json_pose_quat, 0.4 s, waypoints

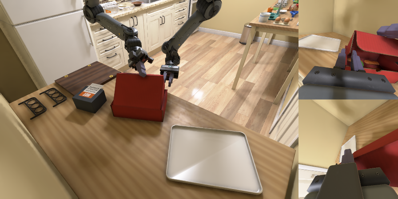R 251 69 1054, 78 58 -24, 29 -67 -69, 0. L 180 157 976, 98 16 -6, 17 -99 2, 20. Base. Camera 809 366 1430, -69 -34 -64, -40 92 -6
{"right": {"position": [0.251, 0.069, 1.054], "rotation": [0.404, -0.786, 0.056, -0.465], "gripper": 0.000}, "left": {"position": [0.180, 0.157, 0.976], "rotation": [0.051, -0.726, -0.066, -0.683], "gripper": 0.020}, "base": [0.000, 0.000, 0.000]}

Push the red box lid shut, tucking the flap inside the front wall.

{"right": {"position": [0.251, 0.069, 1.053], "rotation": [0.403, -0.786, 0.056, -0.466]}, "left": {"position": [0.163, 0.201, 0.981], "rotation": [-0.061, -0.769, -0.009, -0.636]}}
